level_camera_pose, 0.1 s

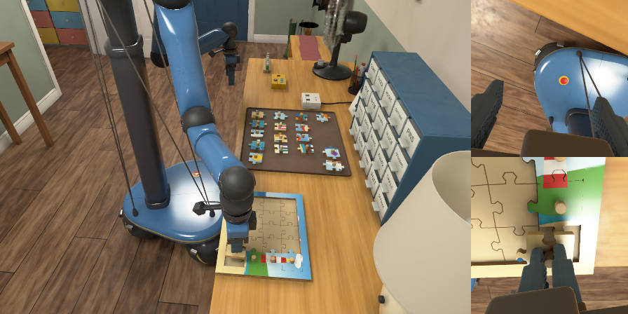R 5 695 477, 0 100 1, 7 1 -100, 11. L -24 697 1433, 0 100 0, 13 0 -99, 94. Base. Camera 750, 0 64 77, 100 0 0
R501674369500600501507501400011 L494674608500600500513500401094 B500500500

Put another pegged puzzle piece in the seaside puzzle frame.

R500673366500600500511500401000
